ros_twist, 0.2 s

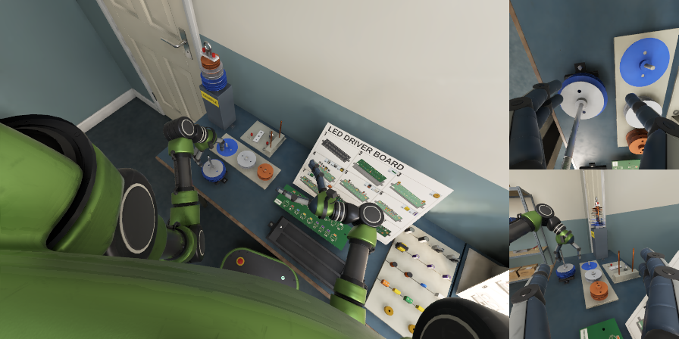R 417 -12 221, 53 85 0, 85 -53 0, 126, tips 0 -75 146, 12 74 147, -12 74 147. L 463 347 92, -1 1 -100, 85 -52 -1, 92, tips 0 55 145, 12 -54 147, -12 -53 147. Camera 91 21 848, 43 15 -89, 33 -94 0

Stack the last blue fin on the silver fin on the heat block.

right_twist: {linear: {x: 0.003, y: 0.002, z: -0.001}, angular: {x: 0.00, y: 0.00, z: 0.00}}
right_gripper: {position: 0.126}
right_thumb: {thumb_x: 0.000, thumb_y: 0.000, thumb_z: 0.000}
right_index: {index_x: 0.000, index_y: 0.000, index_z: 0.000}
right_middle: {middle_x: 0.000, middle_y: 0.000, middle_z: 0.000}
left_twist: {linear: {x: 0.207, y: -0.046, z: -0.057}, angular: {x: 0.00, y: 0.00, z: 0.00}}
left_gripper: {position: 0.092}
left_thumb: {thumb_x: 0.000, thumb_y: 0.000, thumb_z: 0.000}
left_index: {index_x: 0.000, index_y: 0.000, index_z: 0.000}
left_middle: {middle_x: 0.000, middle_y: 0.000, middle_z: 0.000}
